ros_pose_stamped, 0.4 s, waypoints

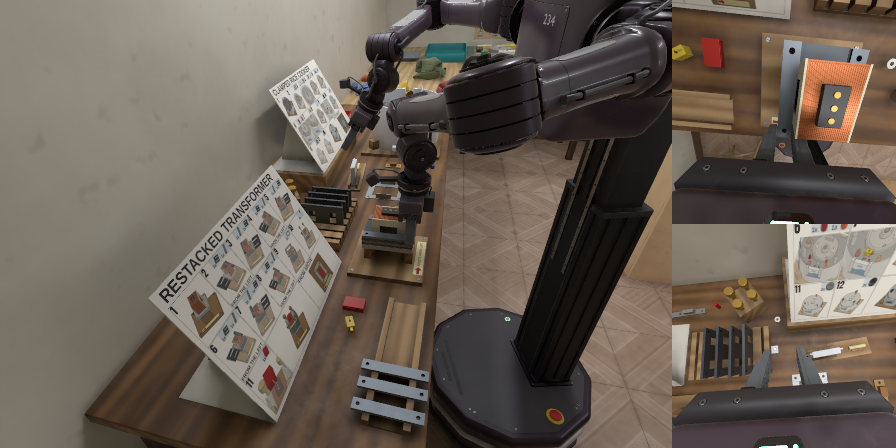R 500 -273 193, 48 -13 -87, -27 -96 0, 35. L 371 86 108, 0 0 -100, -27 -96 0, 19. Base. Camera 514 775 629, 3 -82 -57, -100 0 -6
right_pose: {position: {x: 0.5005, y: -0.2734, z: 0.1925}, orientation: {x: 0.957, y: -0.133, z: 0.257, w: 0.034}}
right_gripper: {position: 0.0348}
left_pose: {position: {x: 0.3707, y: 0.0859, z: 0.1082}, orientation: {x: 0.990, y: -0.138, z: -0.001, w: 0.000}}
left_gripper: {position: 0.0195}
base: {forward: 0.0000, left: 0.0000, turn_left: 0.000}

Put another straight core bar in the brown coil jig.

right_pose: {position: {x: 0.5004, y: -0.2732, z: 0.1927}, orientation: {x: 0.957, y: -0.132, z: 0.257, w: 0.035}}
left_pose: {position: {x: 0.3704, y: 0.0863, z: 0.1062}, orientation: {x: 0.990, y: -0.138, z: 0.000, w: 0.001}}
left_gripper: {position: 0.0345}
base: {forward: 0.0001, left: 0.0001, turn_left: 0.000}
